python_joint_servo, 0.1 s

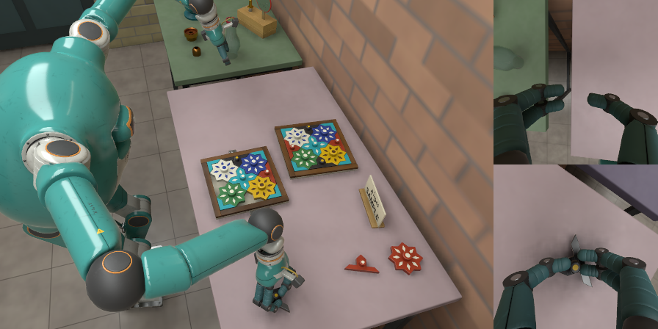R joints 93 91 -83 100 -103 76 -7, 511 -480 854, 12 -32 -94, -75 -65 13, 10, tips 0 -15 130, 12 10 131, -12 12 130. L joints 91 93 -57 124 -97 88 -30, 477 335 965, 30 15 -94, 10 -99 -12, 30, tips 0 24 129, 12 -23 131, -12 -23 130. Torso joints 415. Camera 386 -784 1742, 9 63 -77, 99 -14 1
right.servo_j([1.625, 1.585, -1.447, 1.746, -1.803, 1.334, -0.114])
right.gripper.move(0.010)
right.move_thumb(0.000, -0.015, 0.130)
right.move_index(0.012, 0.010, 0.131)
right.move_middle(-0.012, 0.012, 0.130)
left.servo_j([1.596, 1.625, -1.004, 2.158, -1.687, 1.527, -0.532])
left.gripper.move(0.030)
left.move_thumb(0.000, 0.024, 0.129)
left.move_index(0.012, -0.023, 0.131)
left.move_middle(-0.012, -0.023, 0.130)
torso.move(0.415)

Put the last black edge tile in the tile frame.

right.servo_j([1.624, 1.585, -1.448, 1.746, -1.804, 1.332, -0.114])
right.gripper.move(0.000)
right.move_thumb(0.000, -0.007, 0.124)
right.move_index(0.012, 0.006, 0.126)
right.move_middle(-0.012, 0.006, 0.126)
left.move_index(0.012, -0.022, 0.130)
